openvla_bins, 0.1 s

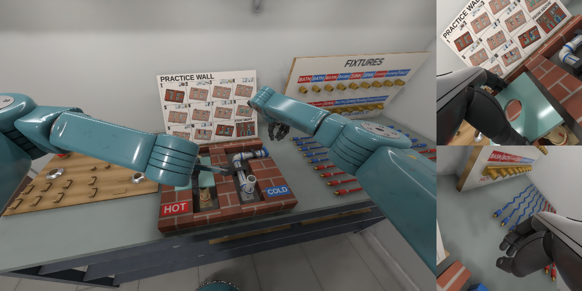R 251 -35 640, 3 74 67, 96 -21 19, 11, tips 16 34 124, 24 60 125, 7 60 125. L -73 79 439, 1 69 73, 19 71 -67, 96, tips 15 14 122, 22 -107 124, 4 -107 125. Base. Head 0 43. Camera 509, 0 -73 -68

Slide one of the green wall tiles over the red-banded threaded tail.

128 128 128 128 128 128 30 128 128 128 128 128 128 128 128 128 135 135 124 128 128 128 243 128 128 128 128 128 128 128 128 128 128 128 128 128 128
